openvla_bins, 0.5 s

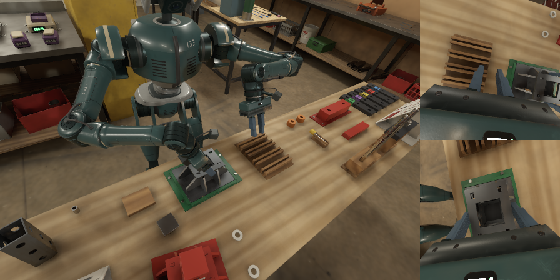R -20 79 701, 33 43 84, 54 65 -54, 88. L 176 -31 743, 17 91 37, -84 33 -44, 28. Base. Camera 651, 10 -69 -72

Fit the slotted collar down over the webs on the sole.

127 135 135 128 128 128 180 128 128 128 128 128 128 65 128 128 128
